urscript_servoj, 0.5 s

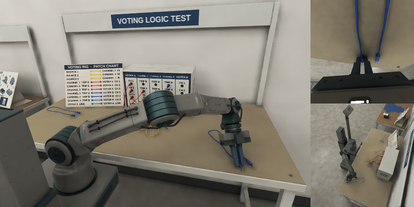R joints -93 -63 -127 68 -75 86 123, 275 -613 15, -44 -23 -87, 46 -89 0, 10. Torso joints 453. Base. Camera -413 -493 544, 88 28 -39, 29 -96 -4
servoj([-1.6298, -1.0926, -2.2141, 1.1903, -1.3038, 1.5051, 2.1423])
rq_move(231)
set_torso([0.453])
set_base([0.000, 0.000, 0.0000])

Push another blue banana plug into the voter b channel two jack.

servoj([-1.6188, -1.0174, -2.1694, 1.2265, -1.2857, 1.5270, 2.0656])
rq_move(254)
set_base([0.000, 0.000, -0.0002])
